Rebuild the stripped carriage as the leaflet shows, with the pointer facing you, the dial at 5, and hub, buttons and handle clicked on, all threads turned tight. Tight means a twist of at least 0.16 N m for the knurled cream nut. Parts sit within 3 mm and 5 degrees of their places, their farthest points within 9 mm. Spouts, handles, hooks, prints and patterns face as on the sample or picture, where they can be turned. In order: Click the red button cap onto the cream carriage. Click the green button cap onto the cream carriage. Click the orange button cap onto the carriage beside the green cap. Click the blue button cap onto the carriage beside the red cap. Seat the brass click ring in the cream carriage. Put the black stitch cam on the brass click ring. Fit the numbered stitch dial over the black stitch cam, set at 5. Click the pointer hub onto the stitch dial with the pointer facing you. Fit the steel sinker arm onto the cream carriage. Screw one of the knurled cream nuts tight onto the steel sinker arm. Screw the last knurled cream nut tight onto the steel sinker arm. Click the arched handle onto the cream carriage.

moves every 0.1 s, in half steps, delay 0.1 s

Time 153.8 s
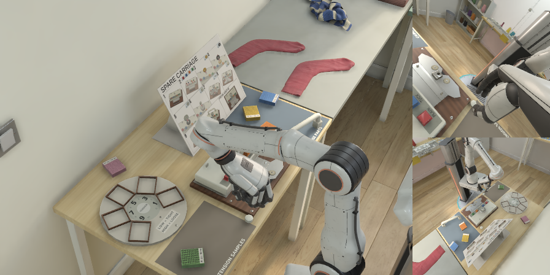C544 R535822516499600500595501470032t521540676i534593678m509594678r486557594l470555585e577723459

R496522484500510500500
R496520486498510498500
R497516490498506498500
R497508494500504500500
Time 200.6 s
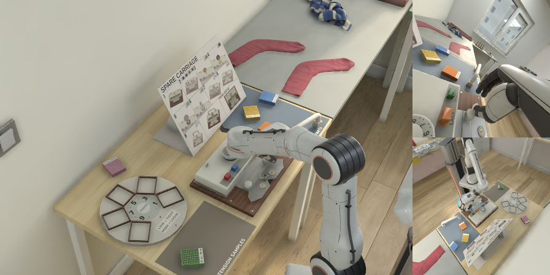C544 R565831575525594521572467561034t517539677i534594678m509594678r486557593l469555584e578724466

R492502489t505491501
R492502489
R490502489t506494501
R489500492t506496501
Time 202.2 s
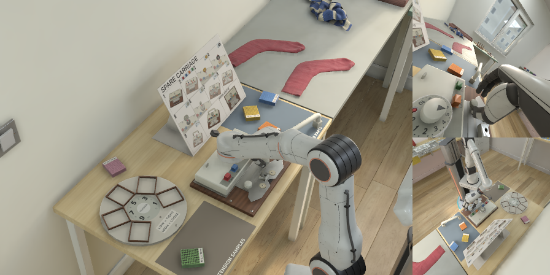C544 R557831571526594521572467561039t523534677i534594678m509594678r486557593l469555584e575724467

R495496511t502511498
R496498513
R498498512t501512498
R502498512t500512498
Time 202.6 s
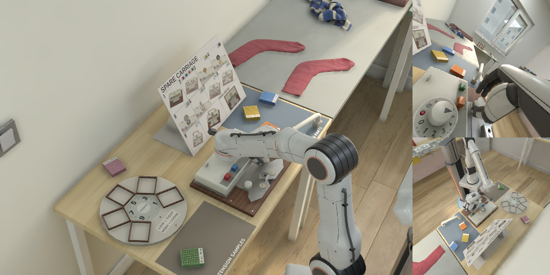C544 R555831573525594521572467561037t525536677i534594678m509594678r486557593l469555584e573725469

R504500512t499512498
R506500511t497511497
R508500511
R512500510t495509497
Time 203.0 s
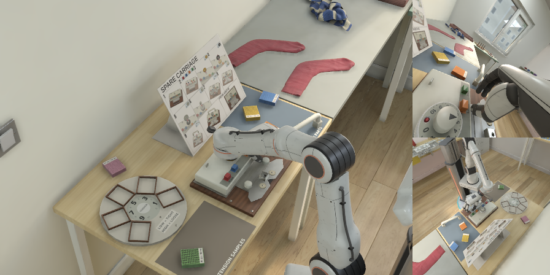C544 R555831575525594521572467561033t526540677i534594678m509594678r486557593l469555584e573726470

R511498508t494508498
R511498506t492506499
R513498504t492504499
R513500504t492499500
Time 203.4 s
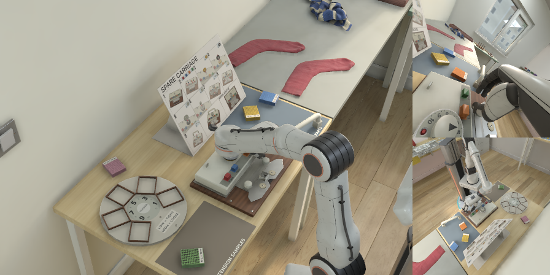C544 R556831578525594522573467560026t525547675i534594678m509594678r486557593l469555584e573726471

R512500502t492497500
R514500500t492495500
R514500500t493493501
R512500500t494492501
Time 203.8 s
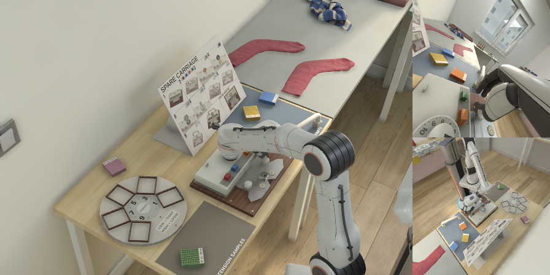C544 R559831579525594522573467560026t521547675i534594678m509594678r486557593l469555584e573726471

R514500498t495491502
R513502494t496491501
R513502492t496491501
R513504492
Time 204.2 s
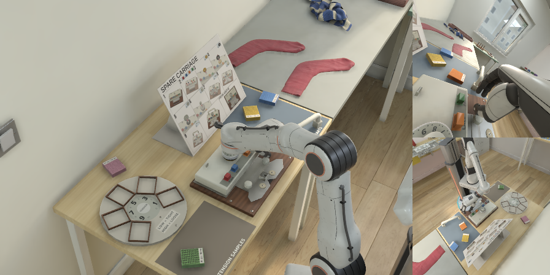C544 R561831580525594522573467560030t520543676i534594678m509594678r486557593l469555584e575725471

R513504492t497490502
R513504490t497490502
R510504486t498490502
R508504485t498490502
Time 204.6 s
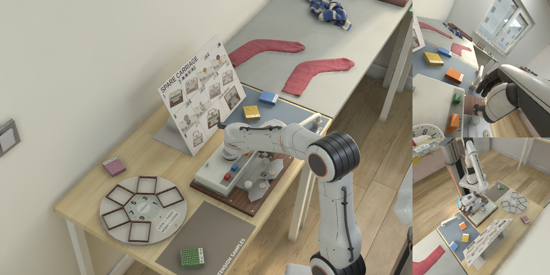C544 R563831579525594521573467560032t519541676i534594678m509594678r486557593l469555584e576725469

R504504485t499490502
R504504485t500489501
R504504485
R502504486t501489501
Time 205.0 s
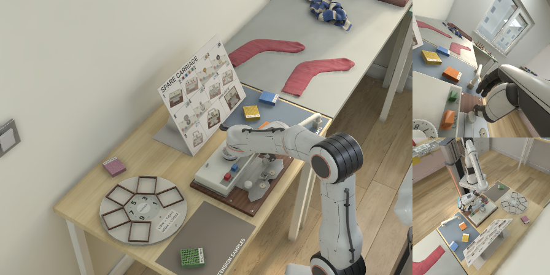C544 R565831576525594521572467560033t519540676i534594678m509594678r486557593l469555584e577724467

R496504486t502490501
R492504487
R492504487t504490502
R492502487
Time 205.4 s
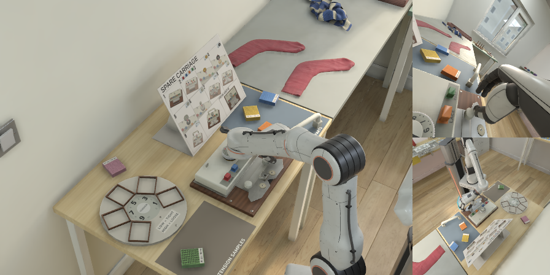C544 R565831574525594521572467561035t517538676i534594678m509594678r486557593l469555584e578724466

R490502489t506492502
R490502489t506495501
R489500492t506497501
R487500494t506498501
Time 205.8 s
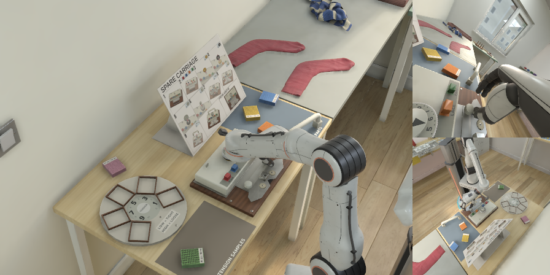C544 R563831572525594521572467561039t519534677i534594678m509594678r486557593l469555584e578724465

R487500494t506499500
R487500496t506500500
R488498498t507500500
R486498498t507502500
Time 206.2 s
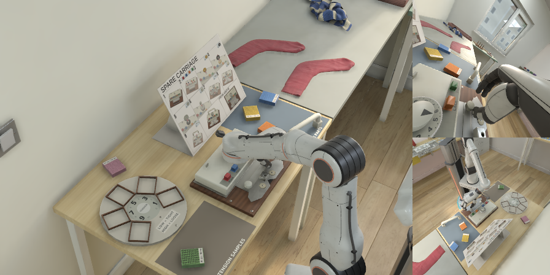C544 R561831570526594521572467561039t520534677i534594678m509594678r486557593l469555584e577724465

R486498500
R486498502t507504500
R488498504t505506499
R489498506t505507499
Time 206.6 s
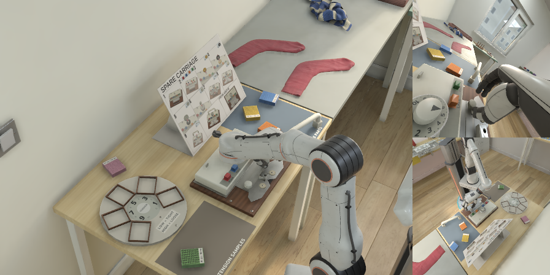C544 R558831570526594521572467561040t523533678i534594678m509594678r486557593l469555584e576724466

R489498508t504508499
R491498509t503509499
R494498511t503509498
R495498511t502510498
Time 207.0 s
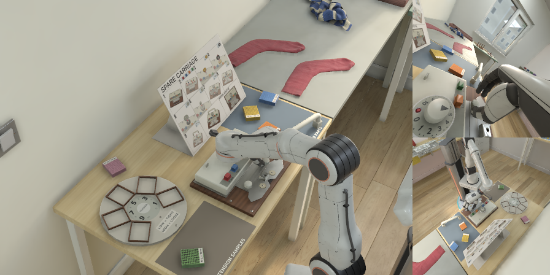C544 R556831571525594521572467561039t524534678i534594678m509594678r486557593l469555584e574725468

R497498510t501511498
R500498512t501511498
R502500514t501511498
R504500516t501512498
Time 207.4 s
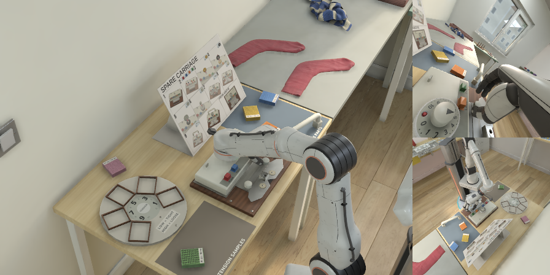C544 R555831573525594521572467561038t522535677i534594678m509594678r486557593l469555584e573725469

R506500515t502513497
R508500515t502515497
R502500500500500500500t503516497
R499498494t503518497
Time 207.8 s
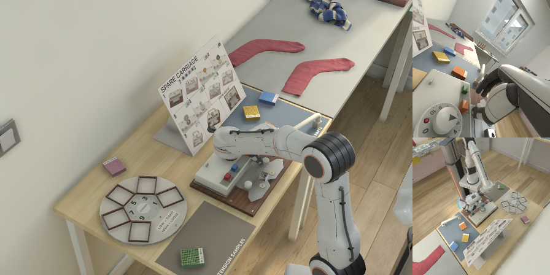C544 R555831575525595521572468561040t521533677i534594678m509594678r486557593l469555584e573725470

Rt502517497
hold
Rt501515496
hold
R507496503502500498500
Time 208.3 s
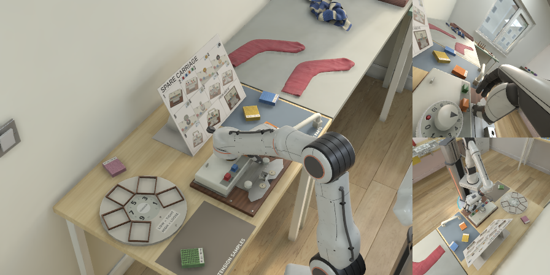C544 R554831574525595520572468561035t523538677i534594678m509594678r486557593l469555584e573725470

R502496502t500515496
R500494500502498500500t499509498i500499500m500497500
R502490502499488504500t499504499i499500500m500499499l501500500
R504484501495476507500t500507499i499498500m499497499r500500498l501501499
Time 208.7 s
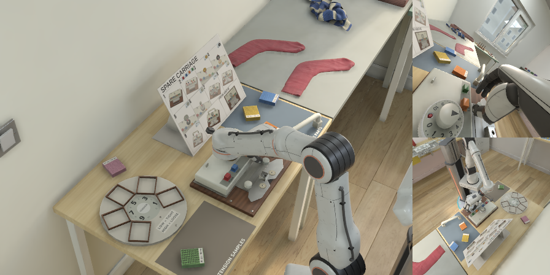C544 R554831574524595521570468564033t522539676i534594678m509593678r486557593l469555584e574725468

R506482501491470509500t500513497i499495499m499495498r500500496l501501496
R508482499489468510500t500516496i500494498m499494498r500500496
R507486495489470510500i500495499r500500496l501501496
R509488493489470508500t498513497m500497500r500500496l501501497
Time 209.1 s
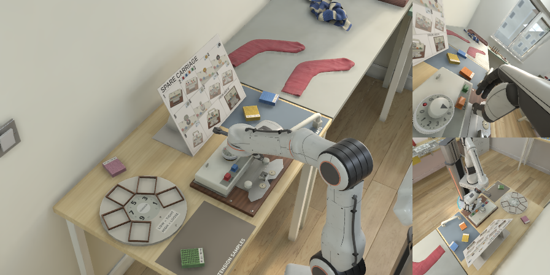C544 R554828574513598518556478580015t523551673i533588676m508587676r486557589l470556580e583722459

R507494491489468508500t500505499i500498500m500498500r500501496l500501497
R505500491489468508500t499488504i501504502m501504503r500500506l500499506
R505502489489468506500m501505502
R505502491489468506500t499489503
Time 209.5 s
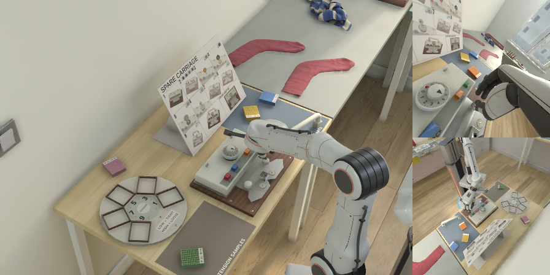C544 R554829572505599511536488593023t522546676i534590678m509589678r486557592l470556583e588721452

R505506493487470506500
R503508495486470504500
R502510498488472504500
R502514498492478503500
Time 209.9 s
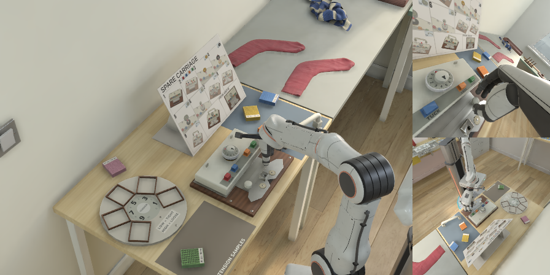C544 R555831570500600501514499599027t521542677i534591678m509590678r486557594l470556585e590721450

R500518498496488501500
R500518498498496500500
R500512500
hold
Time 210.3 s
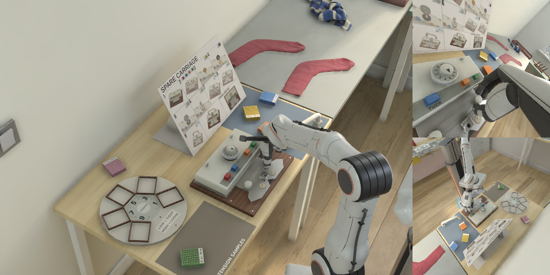C544 R555834570500600499508501600027t521542677i534591678m509590678r486557594l470556585e589721452

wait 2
Rt500505500i500494500m500495500
hold
Rt500505500i500493500m500495500
Rt500500499i500498499m500495500
